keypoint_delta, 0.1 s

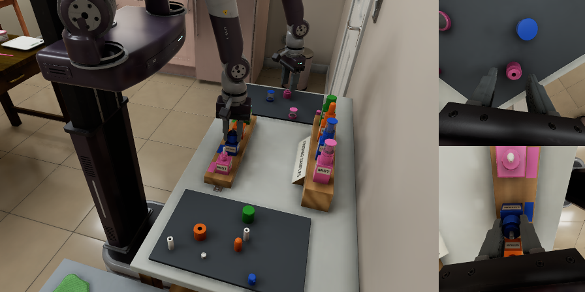R 43 566 758, 0 100 0, -99 0 13, 28. L 278 586 1125, 0 100 0, -40 0 92, 49. Base. Camera 646, 0 62 78, 100 -1 0

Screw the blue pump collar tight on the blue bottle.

R500501501484499480514500514 L500500500 B500500500
